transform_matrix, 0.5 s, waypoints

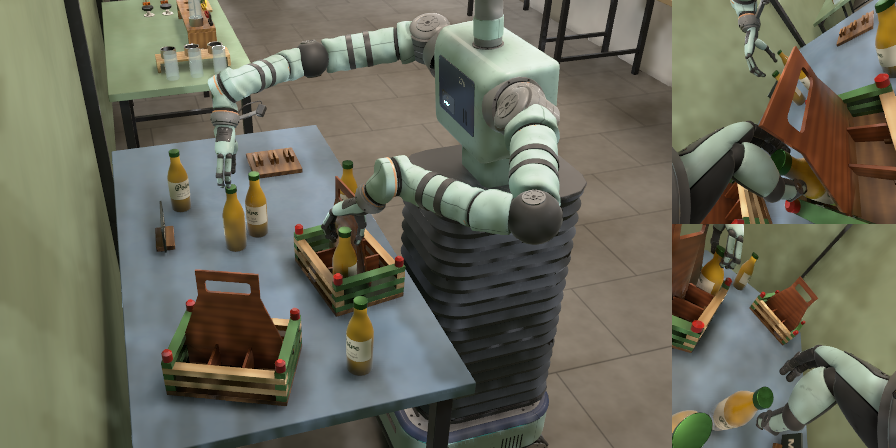R 613 -71 196, 0 0 -100, 39 92 0, 54, tips 12 6 105, 18 72 105, 3 72 105. L 418 200 160, 1 -4 -100, -80 59 -3, 36, tips 13 -16 105, 17 -65 105, 3 -63 105. Base. Camera 802 1418 1019, -24 -81 -54, -96 29 -1
right matrix: -0.921 0.390 0.002 0.613 0.390 0.921 0.000 -0.071 -0.002 0.001 -1.000 0.196; gripper: 0.054; thumb: 0.012 0.006 0.105; index: 0.018 0.072 0.105; middle: 0.003 0.072 0.105
left matrix: -0.596 -0.803 0.007 0.418 -0.803 0.595 -0.036 0.200 0.024 -0.027 -0.999 0.160; gripper: 0.036; thumb: 0.013 -0.016 0.105; index: 0.017 -0.065 0.105; middle: 0.003 -0.063 0.105
base: 0.000 0.000 0.000

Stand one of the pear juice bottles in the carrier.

right matrix: -0.921 0.390 0.002 0.613 0.390 0.921 0.000 -0.071 -0.002 0.001 -1.000 0.195; thumb: 0.012 0.007 0.105; middle: 0.003 0.073 0.105
left matrix: -0.595 -0.804 0.006 0.420 -0.804 0.595 -0.004 0.199 -0.001 -0.007 -1.000 0.163; gripper: 0.004; thumb: 0.013 -0.028 0.103; index: 0.018 -0.053 0.105; middle: 0.003 -0.054 0.104
base: 0.000 0.000 -0.001
